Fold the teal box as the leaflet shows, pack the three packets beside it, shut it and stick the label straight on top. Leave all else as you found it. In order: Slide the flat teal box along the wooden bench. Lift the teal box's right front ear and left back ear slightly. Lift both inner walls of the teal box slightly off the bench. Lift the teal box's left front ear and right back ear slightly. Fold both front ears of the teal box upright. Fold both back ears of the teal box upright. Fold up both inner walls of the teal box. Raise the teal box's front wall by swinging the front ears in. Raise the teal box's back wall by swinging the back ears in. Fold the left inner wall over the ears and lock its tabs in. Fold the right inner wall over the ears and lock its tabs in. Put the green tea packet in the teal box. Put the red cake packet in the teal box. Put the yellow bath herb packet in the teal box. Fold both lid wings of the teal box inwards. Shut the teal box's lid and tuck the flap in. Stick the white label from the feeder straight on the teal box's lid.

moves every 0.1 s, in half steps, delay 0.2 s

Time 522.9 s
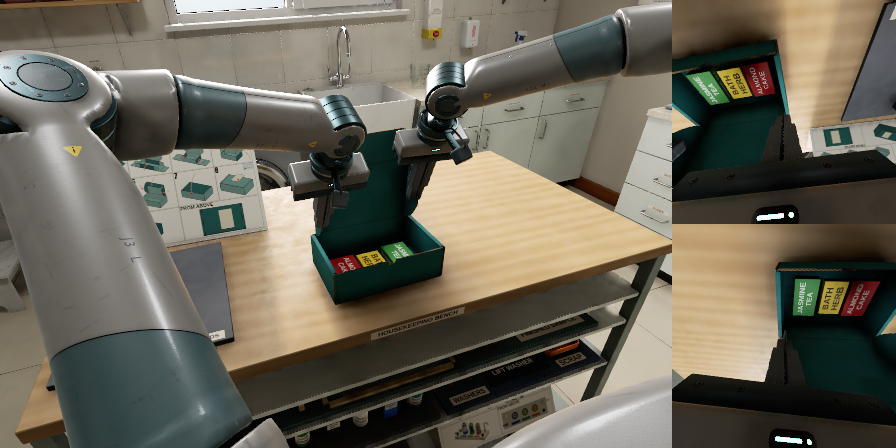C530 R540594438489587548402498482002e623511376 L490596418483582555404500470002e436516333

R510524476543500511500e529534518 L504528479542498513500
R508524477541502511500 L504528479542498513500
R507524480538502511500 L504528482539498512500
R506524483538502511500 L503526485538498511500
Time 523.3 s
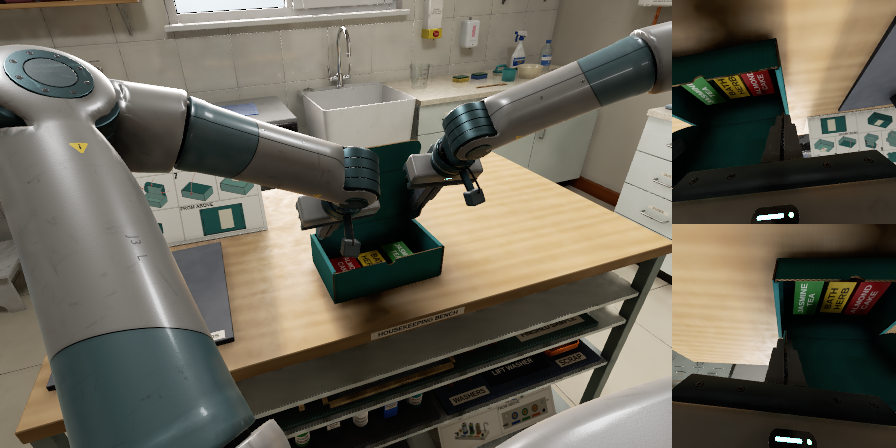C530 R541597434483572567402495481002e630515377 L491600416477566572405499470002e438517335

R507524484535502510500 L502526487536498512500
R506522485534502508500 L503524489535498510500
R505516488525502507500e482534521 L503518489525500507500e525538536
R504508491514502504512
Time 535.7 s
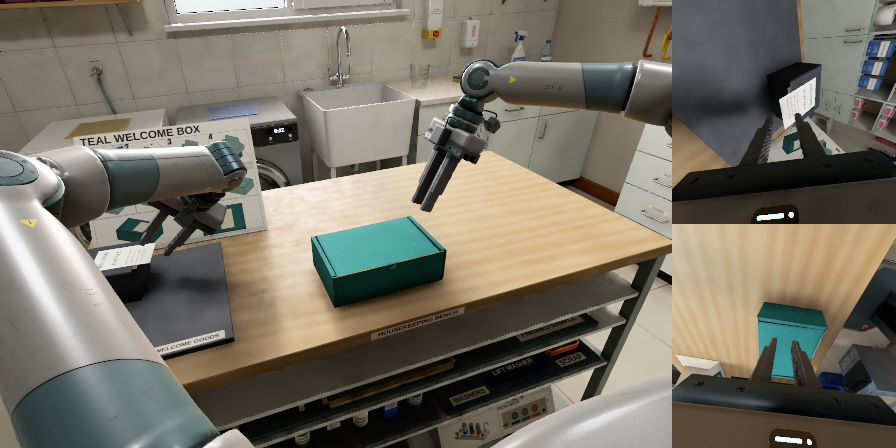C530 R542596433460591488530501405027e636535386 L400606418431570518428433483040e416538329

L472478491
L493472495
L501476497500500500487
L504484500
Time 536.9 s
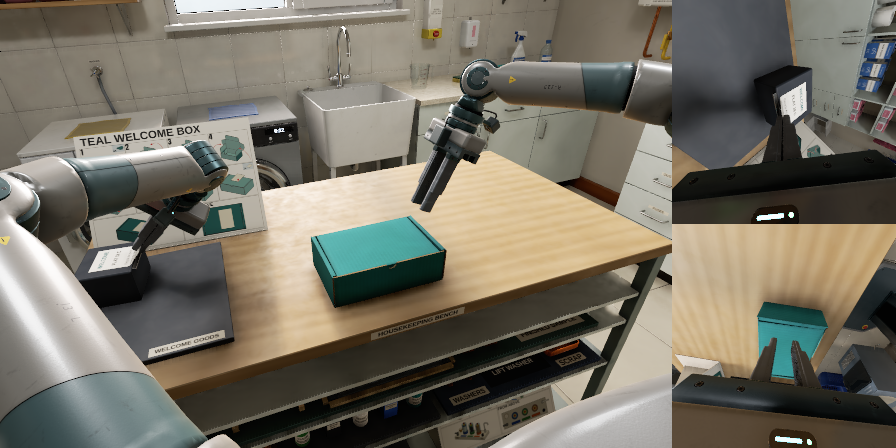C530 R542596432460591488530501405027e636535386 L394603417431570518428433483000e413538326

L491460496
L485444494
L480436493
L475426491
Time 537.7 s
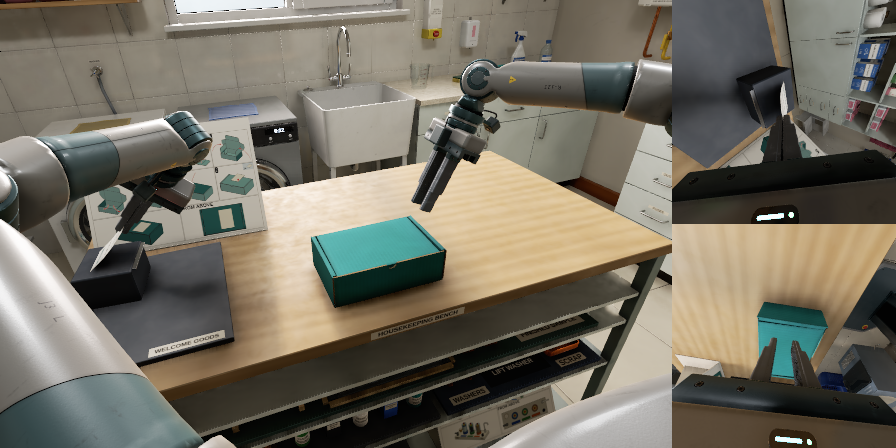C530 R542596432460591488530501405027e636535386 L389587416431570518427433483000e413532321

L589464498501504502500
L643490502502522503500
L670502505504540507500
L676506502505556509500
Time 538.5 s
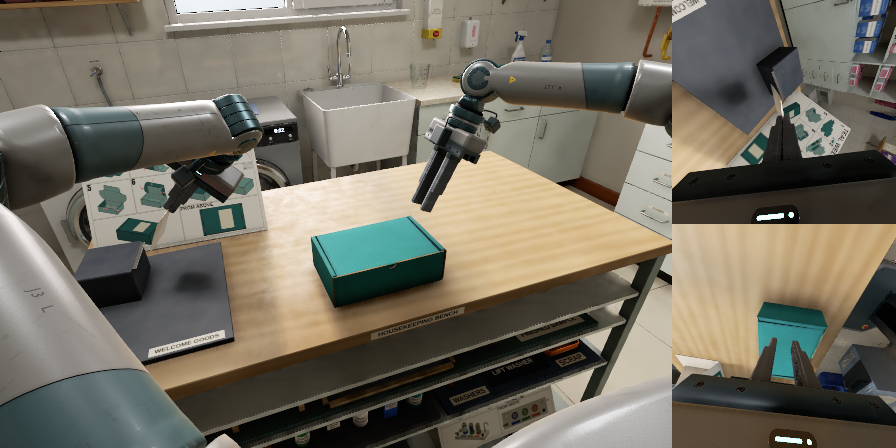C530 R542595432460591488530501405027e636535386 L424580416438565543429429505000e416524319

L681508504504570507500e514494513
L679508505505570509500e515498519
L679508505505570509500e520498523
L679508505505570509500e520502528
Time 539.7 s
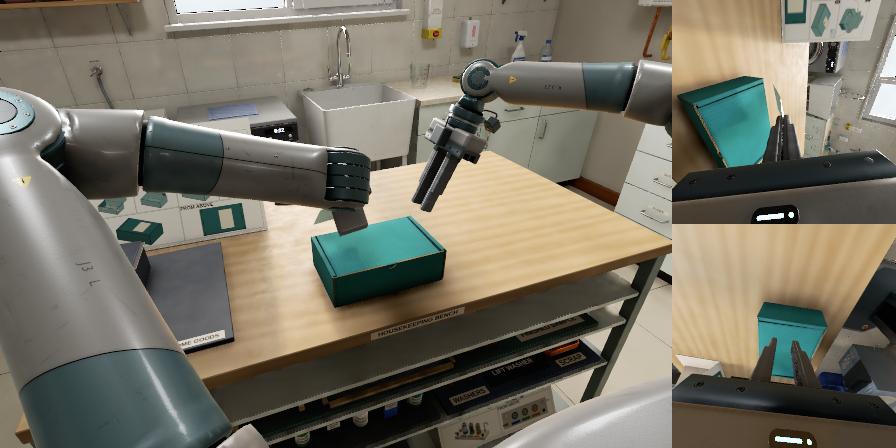C530 R542596432460591488530501405027e636535386 L507585419505556583479419555000e429522331

L573502500500504500500
L529500498
hold
hold
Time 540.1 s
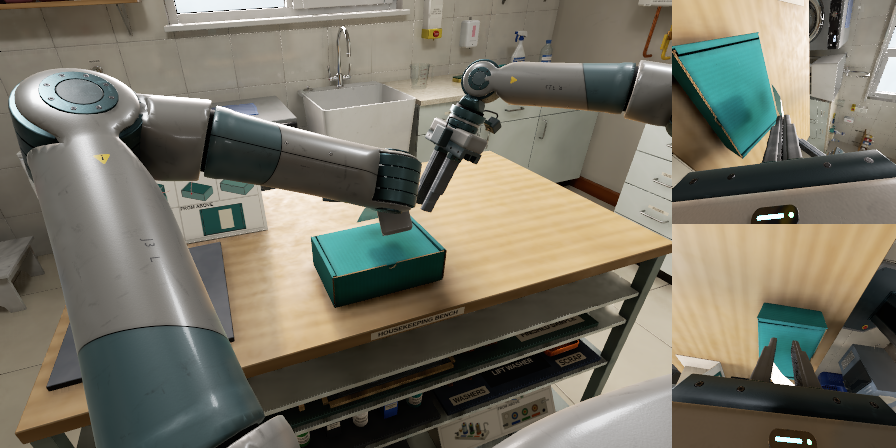C530 R543596433460591488530501405027e636535386 L523586420509555583483419556000e440521339

hold
L501520502
L504542503
L507562492502500499500
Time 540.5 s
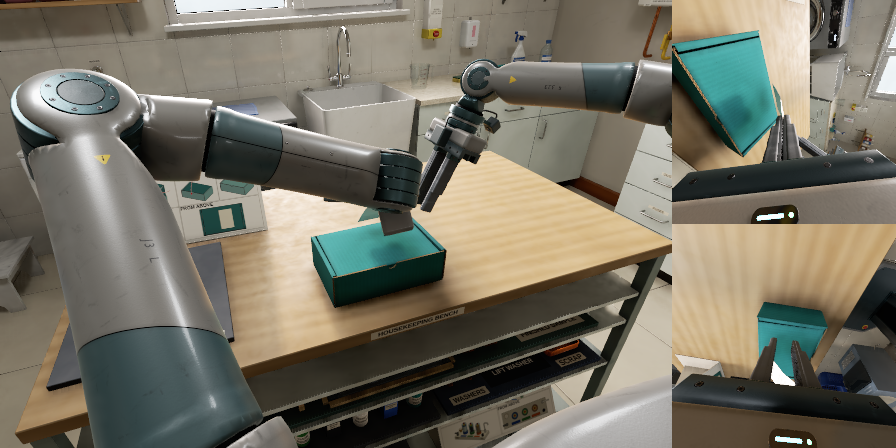C530 R542596432460591488530501405027e636535386 L523586420509555583482419556000e440522339

L511566478504500500500e511546533
L511566471505500502500
R495498496 L510566469506498503500
R479508496 L509566475508500502500
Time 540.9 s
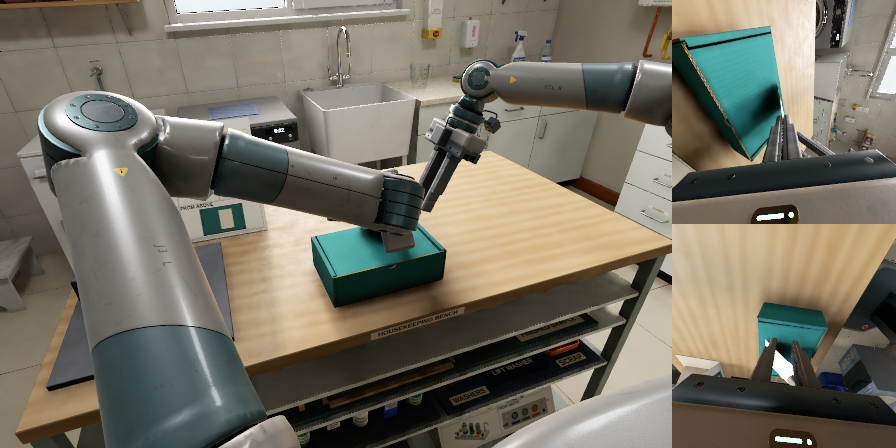C530 R542596433460591488530501405027e636535386 L524596418509554584482418555000e441528344

R456520495e461506513 L505562481510500501500
R438530496e447510516 L502546487
R427532493e441510517
R426530487e440510515 L500508496
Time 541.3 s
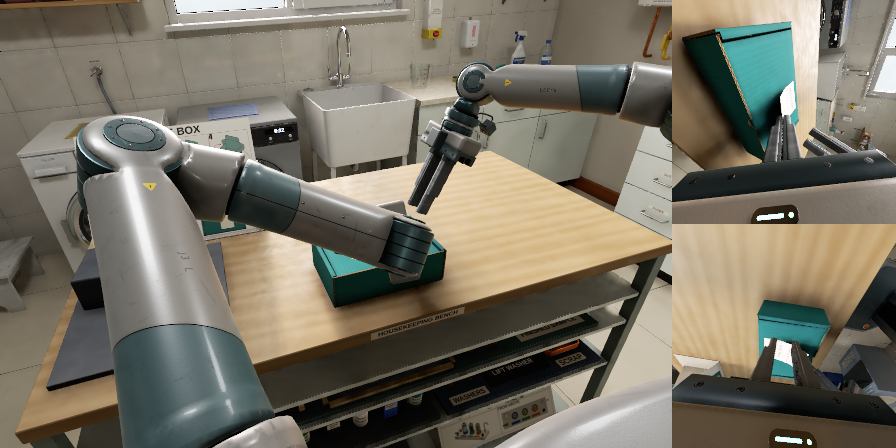C530 R537598432460591488530501405027e632536387 L525606415508551586483416551000e443537349

R425528480500502500500
R425526476
R426526475
R448532481
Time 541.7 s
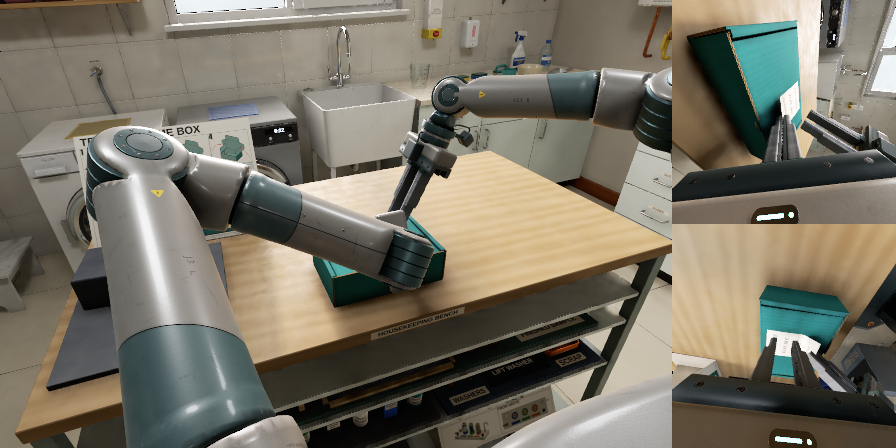C530 R526603430460591488530500405027e623537390 L525607415508550586484415550000e443538350

R468538488
R490532494
R498520497 L498500497498500501512
hold
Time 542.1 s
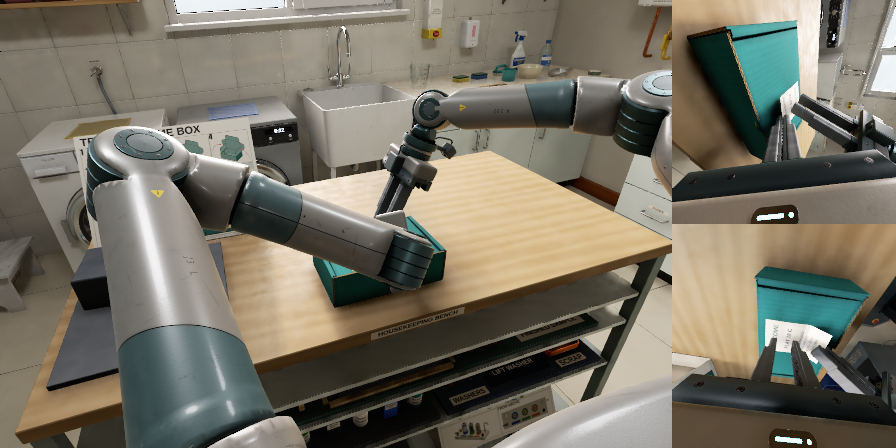C530 R519609428460591488530500404027e618539391 L525607415508550586484415550000e443538350

L501500490
R499506498500500500500 L509494463e512488500
R501504497 L516480431e517474497
R500488496 L506452412e505452481
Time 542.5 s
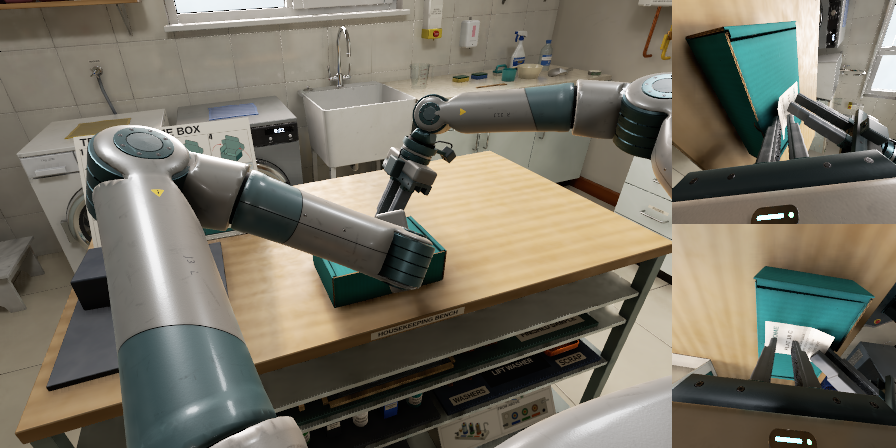C530 R519609428459591488529501404027e619539391 L526606413508550586484415551012e444537350

R501472490 L484422415500500500519e480434456
R507466475 L463400422e457420432
R511470457 L452390422500498500530e445416418
R517484445 L452388422e441418407
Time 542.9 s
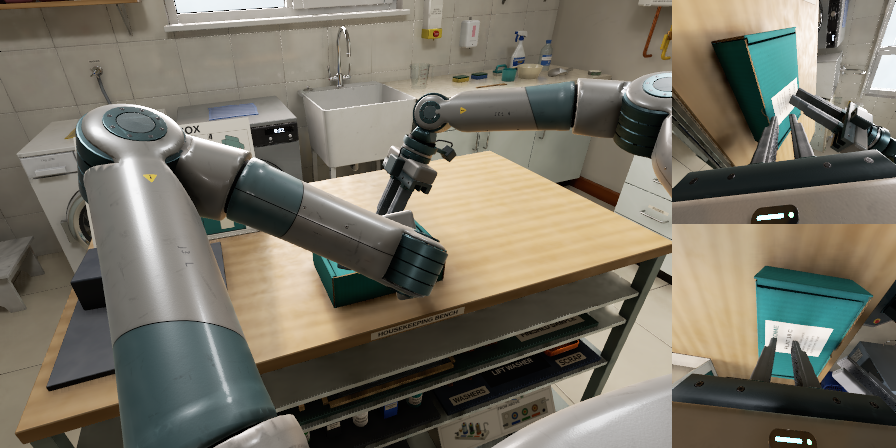C530 R519606426460591488530501404027e619537390 L524595400508550586484415551046e442528345

R519500444 L454394427500500500519e443424403
R515522457 L468424447500500500500
R509536472 L481454470
R504534486 L493482488
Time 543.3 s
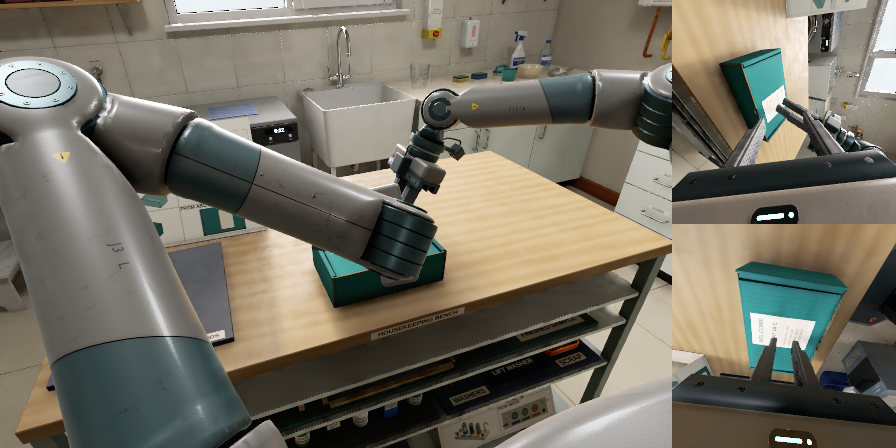C530 R522605419459591489529501404027e625535388 L517581390508550586484415551070e434515330

R504516495
R514468501
R532426505e519470485
R564402512e542464477
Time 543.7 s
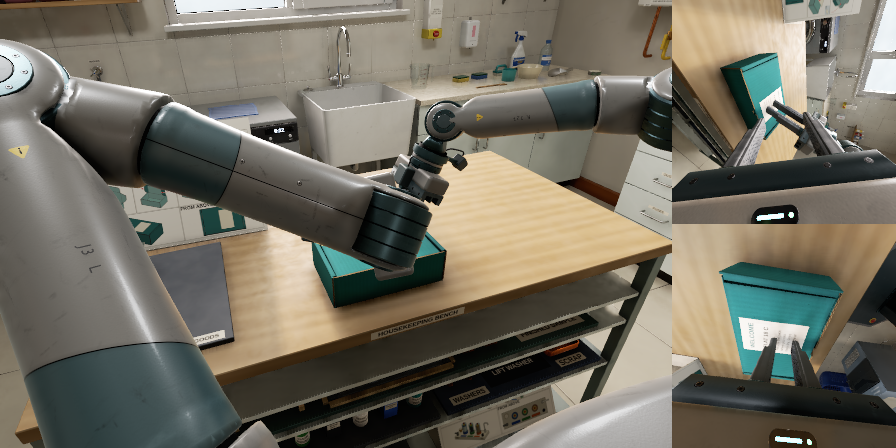C530 R523609418460591488529501404027e626536389 L516579389508550586484415551070e433514328

R593402519500500500522e562468472
R615414525e576482471
R619424527500500500540e574488472
R590446521500500500521
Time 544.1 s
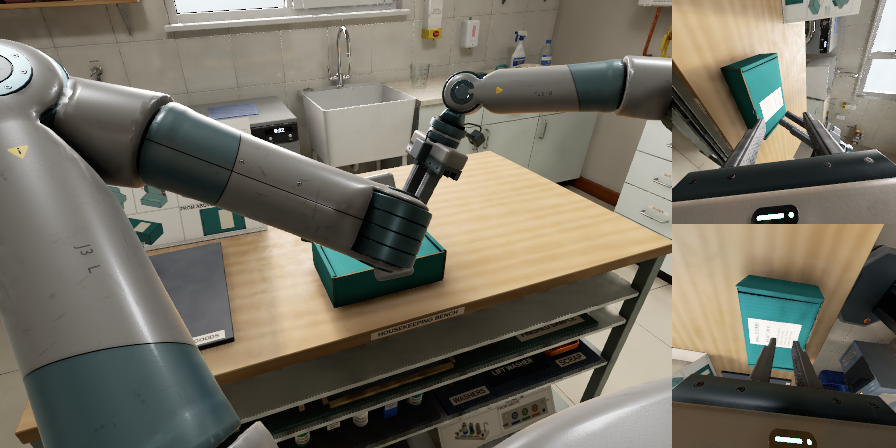C530 R535594421459591489529501404049e635530384 L516579389508550586484415551070e433514328

hold
hold
hold
hold
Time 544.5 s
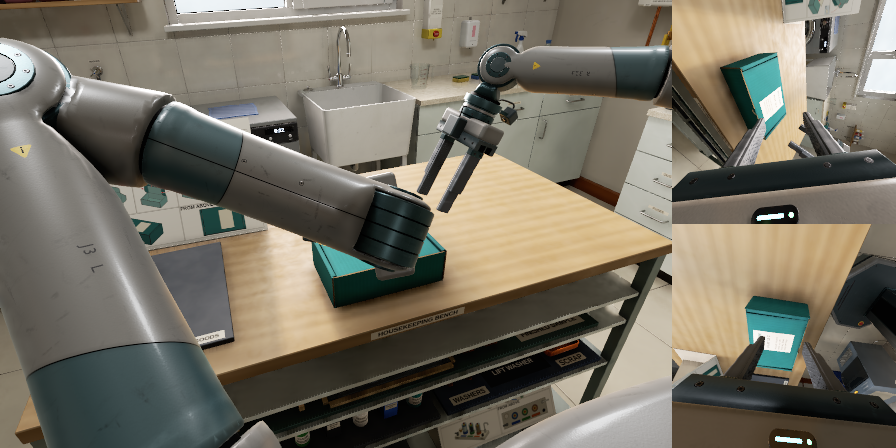C530 R546588424459591488529501404070e643529381 L517579389508550586484415551070e433514328

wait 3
R499500498
R497500499
hold
hold
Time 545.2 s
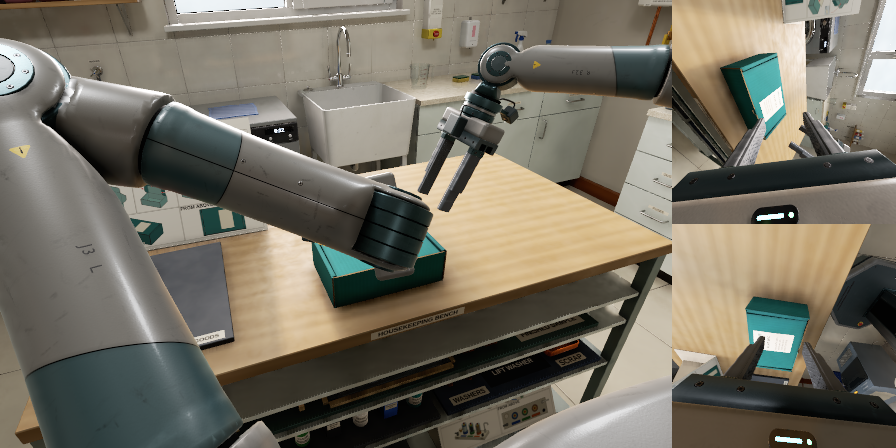C530 R546588424459591488529501404070e642529381 L516579389508550586484415551070e433514328

hold
hold
hold
hold
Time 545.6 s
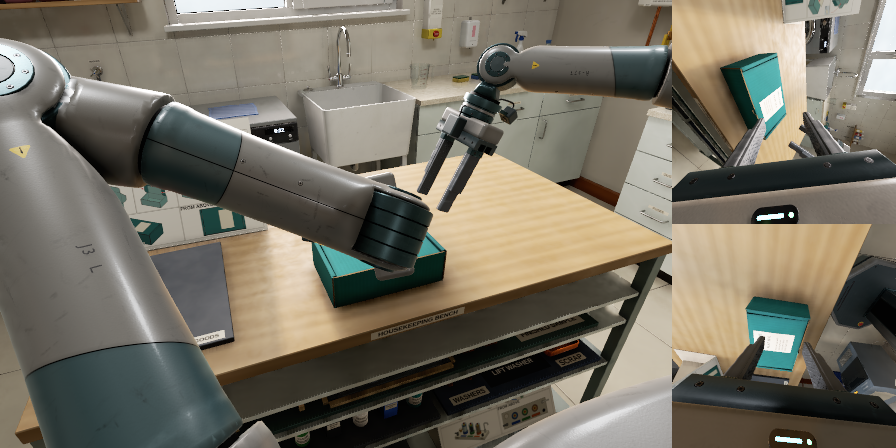C530 R546588424459591488529501404070e642529382 L516579389508550586484415551070e433514328

hold
hold
hold
hold
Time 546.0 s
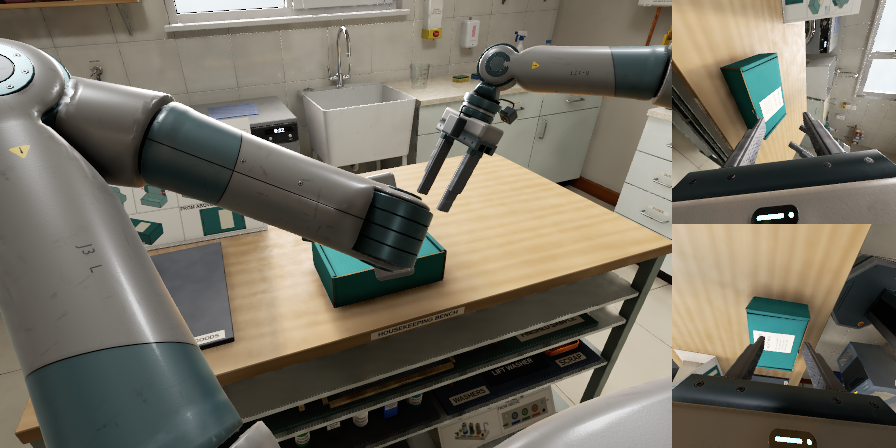C530 R546588424459591488529501404070e642529382 L516579389508550586484415551070e433514328

done
